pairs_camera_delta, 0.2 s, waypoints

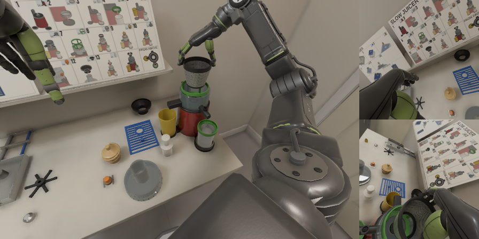R 70 -208 553, 0 69 72, -99 -8 8, 96, tips 3 -10 121, 21 118 117, 2 109 122, -16 106 119, -29 114 95. L -243 -69 277, 0 70 72, 64 55 -54, 96, tips 15 12 123, 21 -106 124, 4 -106 125, -13 -107 122, -28 -104 102. Base. Head -40 46. Camera 605, 0 -70 -72

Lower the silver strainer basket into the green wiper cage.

R: position x=-2 y=+3 z=+2 grip=-2 thumb thumb_x=-1 thumb_y=+22 thumb_z=+4 index index_x=+0 index_y=+0 index_z=-1 middle middle_x=+1 middle_y=-11 middle_z=+1 ring ring_x=+1 ring_y=-11 ring_z=+2 little little_x=+0 little_y=+1 little_z=-2 | L: position x=+0 y=+0 z=+0 | base forward=+0 left=+0 turn_left=+0.0
